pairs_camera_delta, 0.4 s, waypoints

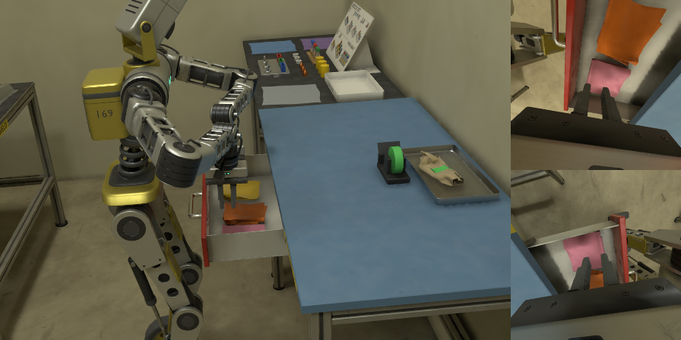R -77 92 1612, 1 88 48, -100 4 -6, 20. L -84 43 1713, 3 96 29, 100 -5 6, 20. Base. Camera 1713, -6 -90 -44

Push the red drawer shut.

R: position x=+3 y=-6 z=-3 rotation rx=-0.2 ry=+0.1 rz=-0.2 | L: position x=+1 y=-6 z=-2 rotation rx=+0.1 ry=+0.1 rz=-0.1 | base forward=+0 left=+0 turn_left=+0.0
